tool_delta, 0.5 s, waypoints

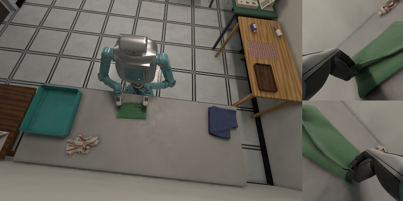R -230 1370 516, 0 100 5, -6 5 -100, 10, tips 15 35 124, 21 60 125, 4 60 125. L 13 1347 491, -6 98 -20, 6 20 98, 1, tips 16 -41 122, 21 -57 125, 4 -57 124. Base. Camera 2195, 6 92 38, 100 -6 0

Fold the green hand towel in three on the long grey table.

R500494501498500500520t500490501i500514500m499512501 L500500500500500500499t501490496i500507497m500503499 B500500500
